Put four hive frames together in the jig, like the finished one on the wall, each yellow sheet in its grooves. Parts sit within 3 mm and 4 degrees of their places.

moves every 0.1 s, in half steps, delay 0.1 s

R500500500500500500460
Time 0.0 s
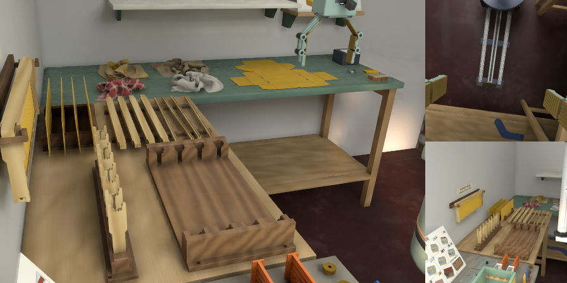C525 R599590601500600500405500469176e622407540

R491500501500500500460
R477500505500500500460
R450500511500500500460
R424500515500500500460
R403500519500500500464
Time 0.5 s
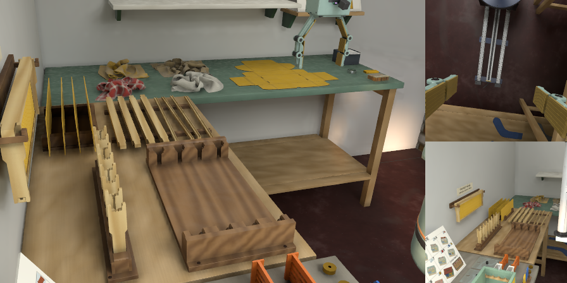C525 R592590603500600500405500469139e620408541

R391500524
R387502525
R385502524
R385500524
R385500526
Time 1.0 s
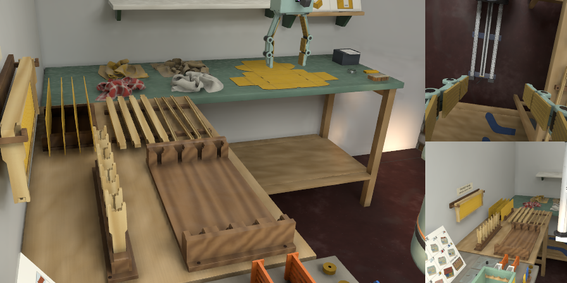C525 R564590609502600499405501470110e604415543

R385502524
R387502525
R387500525
R386500527
R385502524
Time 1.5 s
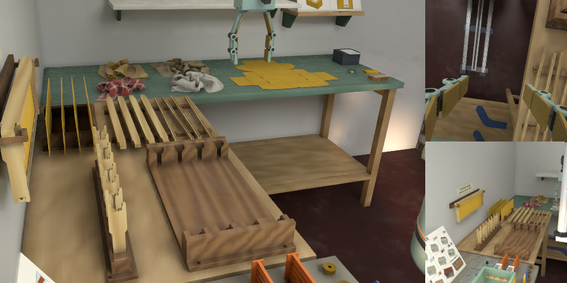C525 R534590616502600499405501469110e587426545

R387502525
R387502525
R386500527
R389502525
R396502523
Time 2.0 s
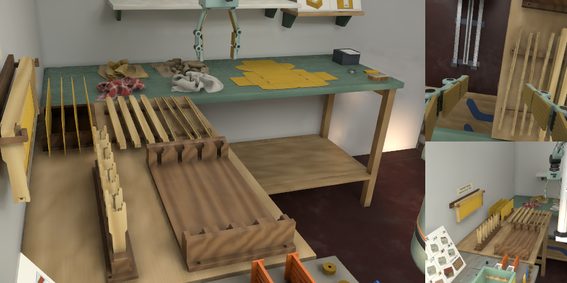C525 R505590623502600499405501469110e571441548

R416502519
R443502513
R470500509
hold
hold
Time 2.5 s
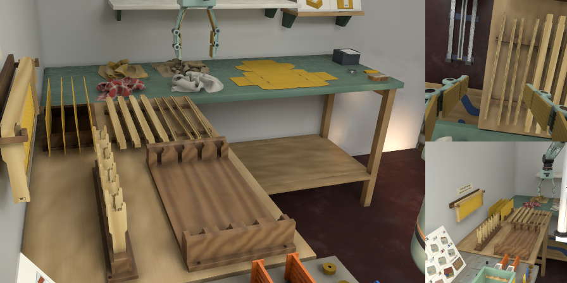C525 R489590627501600499405501469110e561454550

hold
hold
R502500501
R504500501
R503500503500502500500 B501500501
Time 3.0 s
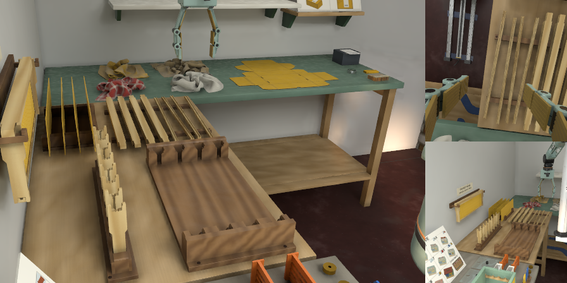C525 R489590627500600500405500469110e562453550

R505502504 B501500502
R507502504 B501500503
R511500506 B501500504
R513498506500502500500 B502500505
R515500507 B503500505
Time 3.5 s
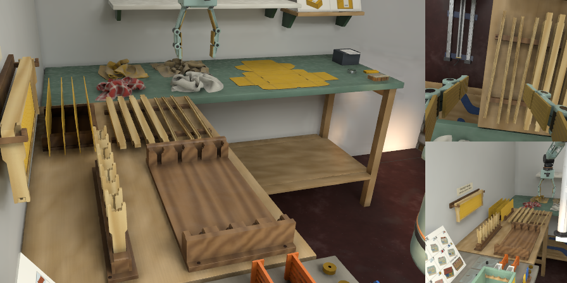C525 R489590627500600500405500469110e562453550

R517500507500502500500 B503500505
R518500510500502500500 B503500506
R520500511500504500500 B503500507
R521500513 B504500508
R525500514500504500500 B504500508
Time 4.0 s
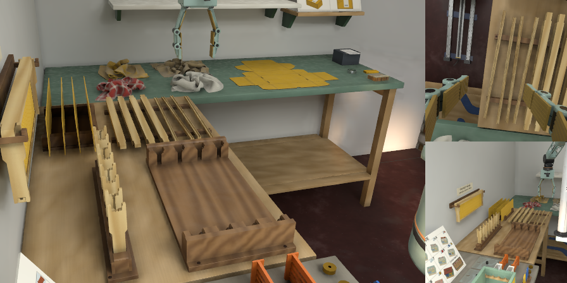C525 R489590627500600500405500470110e561451551

R527500515500504500500 B504500509
R527500513500504500500 B504500510
R529498515500504500500 B505499511
R532500517501504498500 B506499511
R536500518501504498500 B506500511
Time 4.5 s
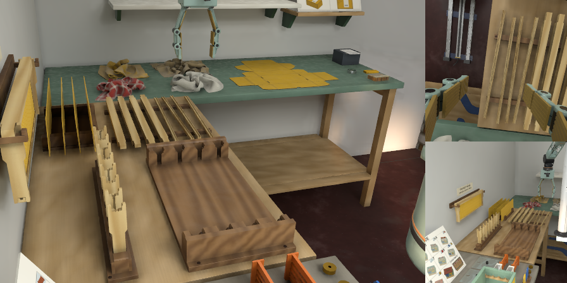C525 R489590627499600500405500470110e561449552

R532500517500506500500 B506500512
R534500517500506500500 B506499513
R539500521500506500500 B507499514
R542502520498506499500 B507500514
R540498519499506497500 B507500515
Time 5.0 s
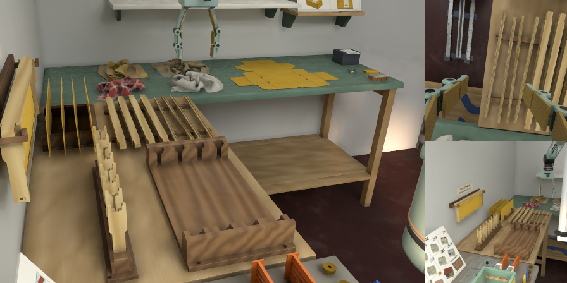C525 R489590627499600500405499470110e561447553

R541498522501506498500 B508499515
R545500523500506500500 B508498516
R547500523500506500500 B509498516
R548500522500506500500 B509499517
R546500521501508498500 B509499518
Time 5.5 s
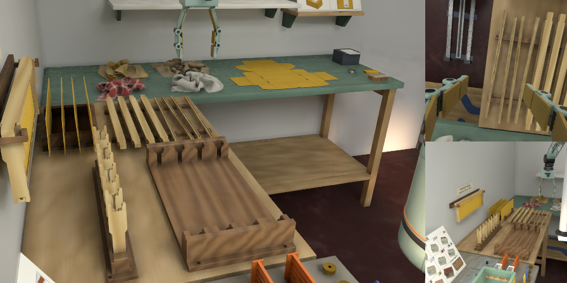C525 R490590628499600500405499470110e560444555

R551502525501508498500 B509498518
R551498525500508500500 B510498518
R553500525498506499500 B510498519
R551500525499508497500 B510498520
R557500525501508498500 B511498520
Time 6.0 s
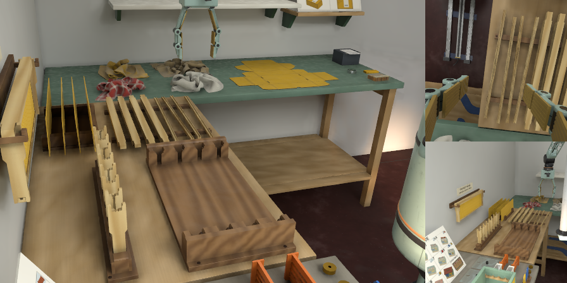C525 R489590627499600500405499470110e559440557

R555500526500508500500 B511497520
R557500527500508500500 B511496521
R559498527501508498500 B512497522
R555498524501508498500 B512497522
R557500525499510497500 B512496522
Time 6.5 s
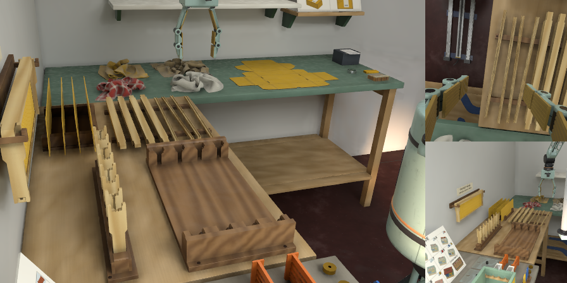C525 R489590627499600500405499470110e558436560

R562500528498510499500 B512496522
R559500527500510500500 B513496523
R560502528501510498500 B513495524
R561498526501510498500 B513494524
R561500526501508498500 B513495524
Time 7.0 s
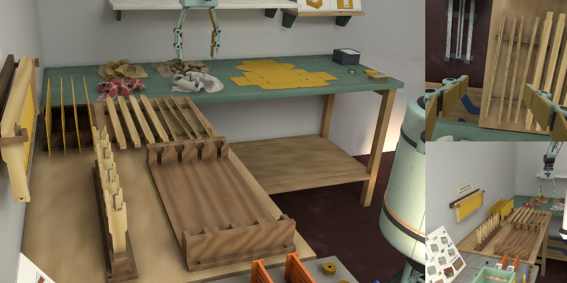C525 R490590627500600500404500470110e557432563

R561500526501508498500 B513495524
R561500526499510497500 B513494525
R564498529498510499500 B514493525
R562500528500510500500 B514493525
R561500526501510498500 B514493525
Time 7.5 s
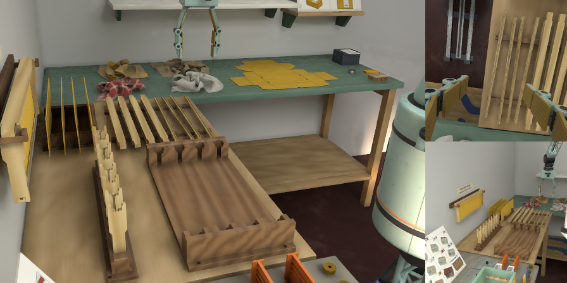C525 R490590628499600500405499470110e555428566

R564500525501510498500 B513493525
R561500526499510497500 B513492526
R563500526499512497500 B513492526
R561498526500512500500 B514492526
R562500524500510500500 B514491526
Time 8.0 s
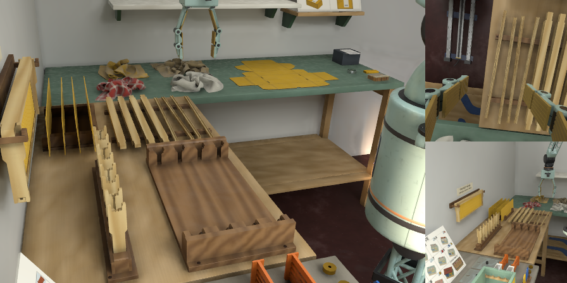C525 R490590627500600500404500471110e553425569

R563500526501510498500 B514490526
R562502528499510497500 B513491526
R559500525499510497500 B513491527
R562498524501510498500 B513490527
R559498525501512498500 B513489527
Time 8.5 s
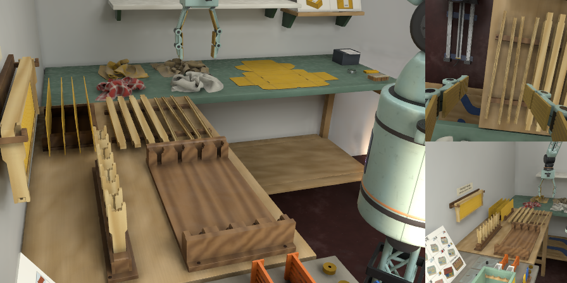C525 R490590627499600500405499470110e552421573

R559502525501512498500 B513489527
R557500525501510498500 B513489527
R558500523501510498500 B513489526
R557498525498510499500 B512489526
R558500523498510499500 B512489527
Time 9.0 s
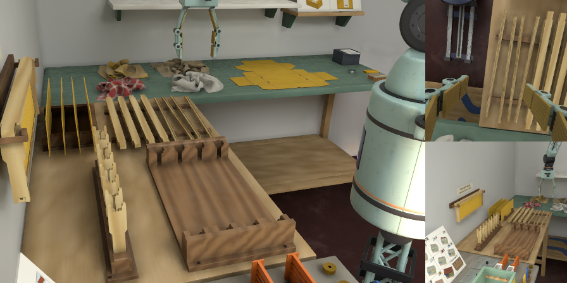C525 R490590628500600500404500470110e550417576

R557500525501510498500 B511488527
R553502523501512498500 B511488527
R555498524501512498500 B511488526
R552498521501510498500 B511488526
R553500523501510498500 B511488526
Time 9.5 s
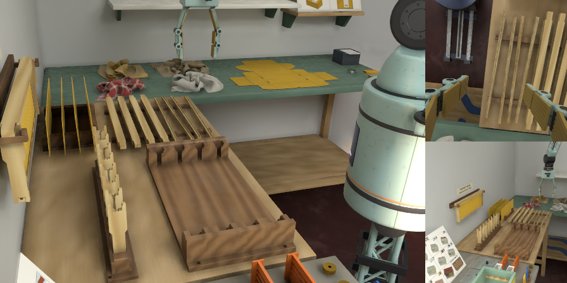C525 R490590627499600500404500471110e549414580

R551500523498510499500 B510488526
R550502522499510497500 B510487526
R551498523501510498500 B510487526
R546500521501510498500 B509488525
R548500522500510500500 B508488525
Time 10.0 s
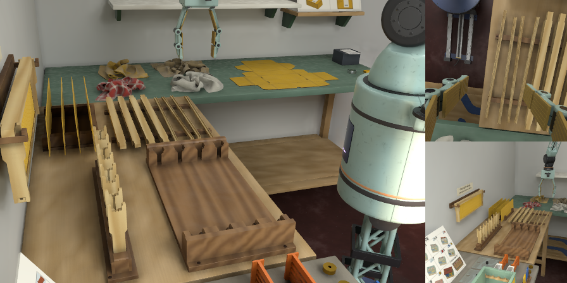C525 R490590627500600500405500470110e547411583

R548500522500510500500 B508488525
R548502522501510498500 B508487525
R543500522501510498500 B508487524
R544498520499510497500 B508488524
R542500520499510497500 B507488524
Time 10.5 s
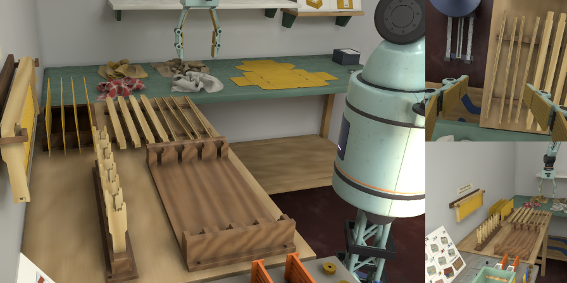C525 R490590628499600500404499471110e545409587

R540500519501510498500 B506488524
R539498521500508500500 B506488523
R538500519500508500500 B506489523
R538502520501510498500 B506489522
R538500519501510498500 B505488522
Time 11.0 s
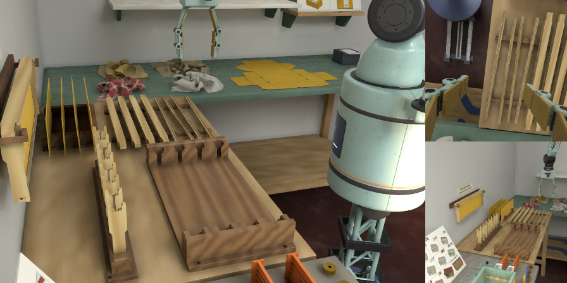C525 R490590627499600500404499470110e544407589

R536500520501508498500 B505488522
R536500520500508500500 B505489521
R531500516500508500500 B504490520
R534500517501508498500 B504490520
R532498519501508498500 B504490520
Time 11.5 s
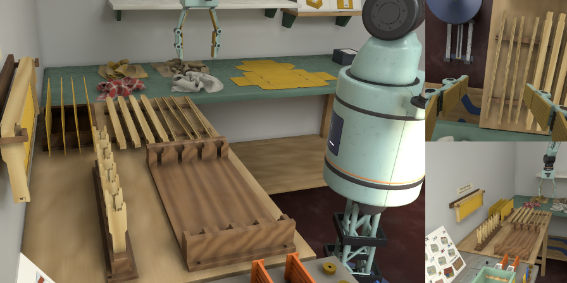C525 R490590627499600500404499471110e542405592

R526500517500508500500 B504490520
R528500517500508500500 B503490519
R529500515500508500500 B503490518
R528502517501506498500 B503491517
R525500514501506498500 B503492517
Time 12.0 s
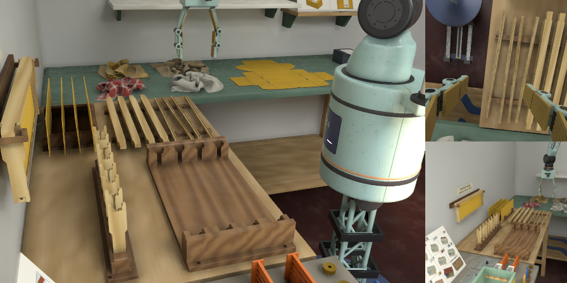C525 R490590628499600500404499471110e541404594

R525500514501506498500 B502492517
R524500516500506500500 B502492516
R522500516500506500500 B502492516
R519500512500506500500 B502492515
R521500513501506498500 B502493514
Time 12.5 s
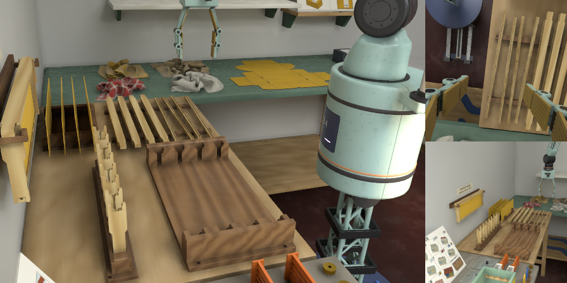C525 R490590627499600500404499470110e540403596

R520500515501506498500 B502493513
R517500512500506500500 B501494513
R517498512500504500500 B501494513
R517498512500504500500 B501494512
R513500511500504500500 B501494512
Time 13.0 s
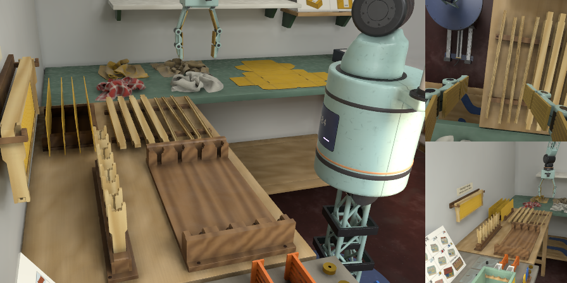C525 R490590627499600500405500470110e539402597

R516500509501504498500 B501495511
R514500509501504498500 B501496510
R512502508500504500500 B500496509
R512500510500504500500 B500496508
R510500507500504500500 B501496508
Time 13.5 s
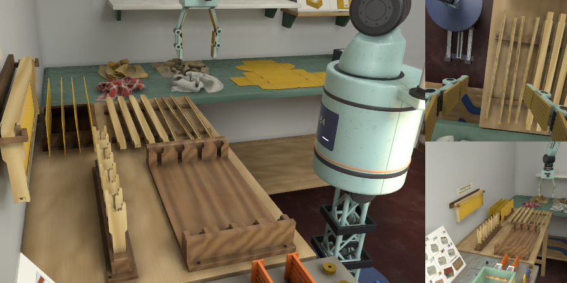C525 R490590627500600500404500470110e539402598

R506500506 B501496507
R508500507500502500500 B500497507
R508498507500502500500 B500497506
R505500504500502500500 B501498505
R505502504 B501498504
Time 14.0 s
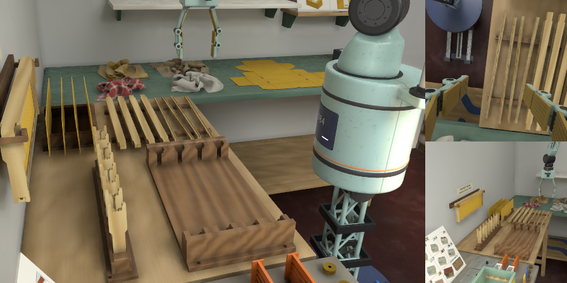C525 R490590627500600500404500470110e538401599

R505502504500502500500 B500498504
R505500504 B500498503
R503500503 B500499502
B500500502
hold
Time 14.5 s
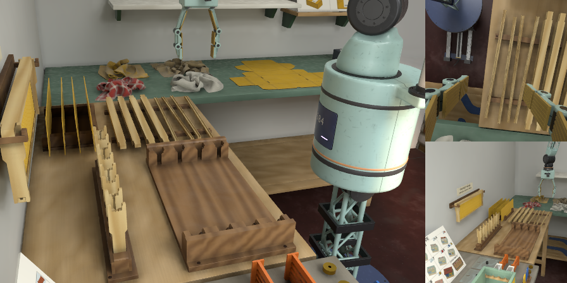C525 R490590628500600500405500470110e538401599

R500500500
hold
hold
hold
hold
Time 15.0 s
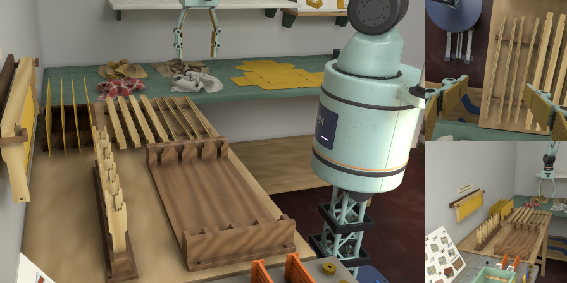C525 R490590627499600500405500470110e538401599

hold
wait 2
R500498500e508504494
Re513506492
Re516510490
Re518510491
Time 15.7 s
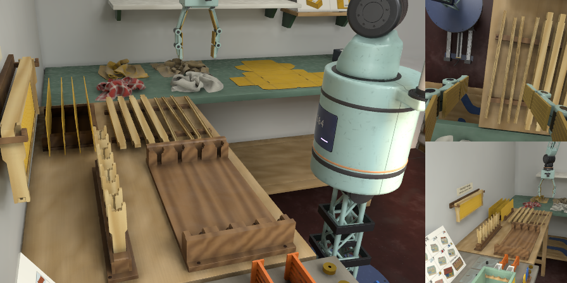C525 R490590627499600500405500470110e539402598

Re520512490
Re523514488
Re523518486
Re526520485
Re528520484
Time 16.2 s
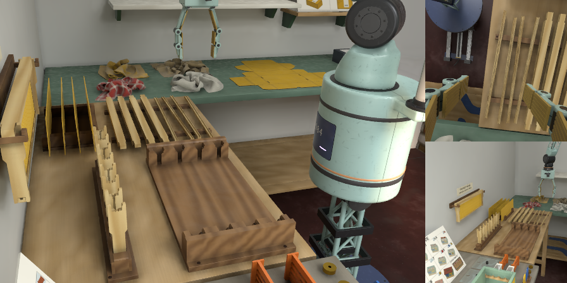C525 R490590627499600500405499470110e545405595

Re528522484
Re528524484
Re528526484
Re528526484
Re528526484
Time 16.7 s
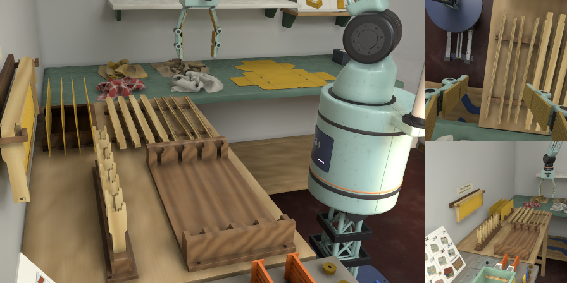C525 R490590627499600500405499470110e552411591

Re528528486
Re528528484
Re528530484
Re528530486
Re526530485
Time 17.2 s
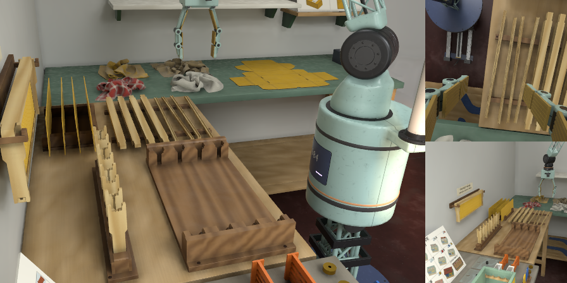C525 R490590627499600500405499470110e560418586

Re525530487
Re523532486
Re523532486
Re523532486
R500502500e523534488
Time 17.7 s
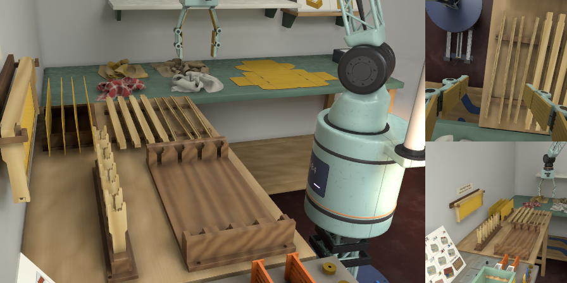C525 R490590627499600500405499470110e566426582

Re518528489
Re513522492
R500502500e508516494
Re506514496
hold
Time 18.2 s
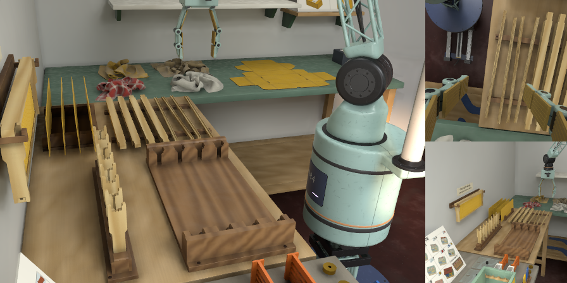C525 R490590627499600500405500470110e571433580

Re503508499
hold
hold
hold
hold
R500514500500500500460
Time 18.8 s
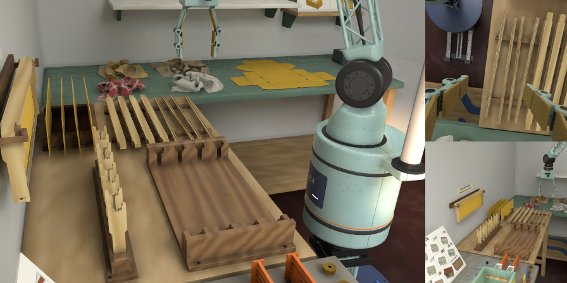C525 R490590627500600500405500470110e572434579

R502530501500502500460
R503558499500502500460
R505578497500502500460
R505596497500502500460
R505602497500504500460
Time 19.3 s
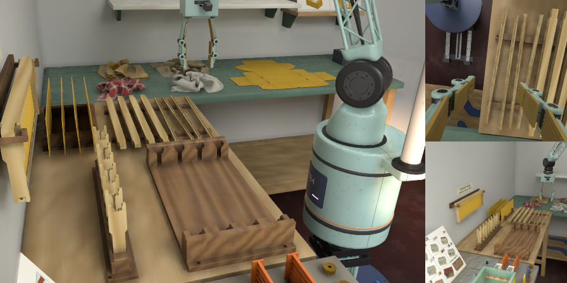C525 R490601627500600500404500471078e566437583

R504606499500504500460
R505606497500504500462
R504598499
R503588499
R502564501
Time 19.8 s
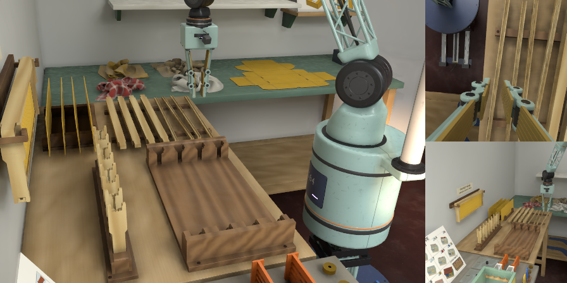C525 R491628627501600499403501474022e549446593

R500540500
R500516500
hold
hold
hold
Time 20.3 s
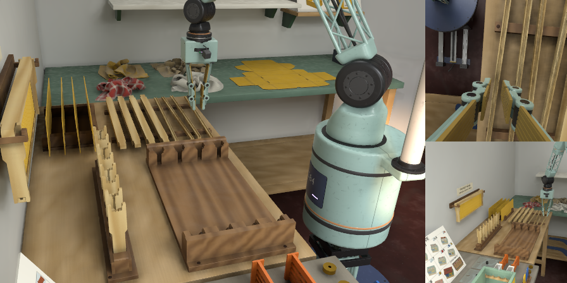C525 R492638627500600500403500474022e542451597

R500514500
R500528500
R498536499
R500530500
R500518500
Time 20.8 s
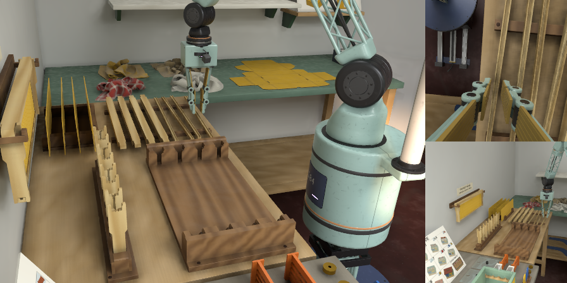C525 R491642627500600500403500474022e539453599

R500510500502500501478
hold
R500504500
hold
hold
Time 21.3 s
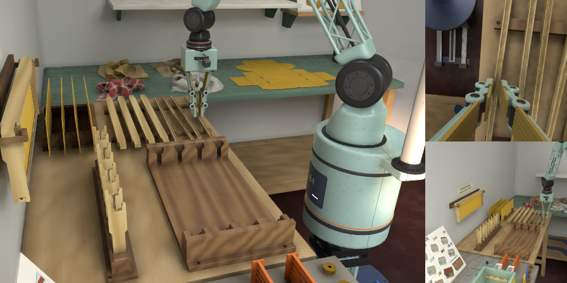C525 R492645626500600500403500474011e537455600

hold
hold
R501488498
R502470494
R505446477
R512432456
